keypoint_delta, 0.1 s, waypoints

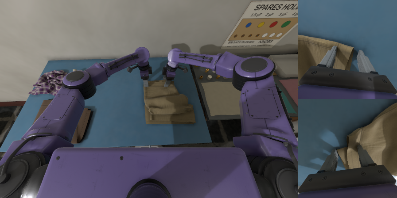R 119 615 468, -13 99 -6, 4 -6 -100, 58. L -17 610 464, 10 99 -10, -3 10 99, 60. Base. Head 0 62. Camera 1433, 0 88 47, 100 0 0

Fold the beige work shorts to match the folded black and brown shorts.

R500502502500499498500500508 L501499499498500502498502502 B500500501 E498500
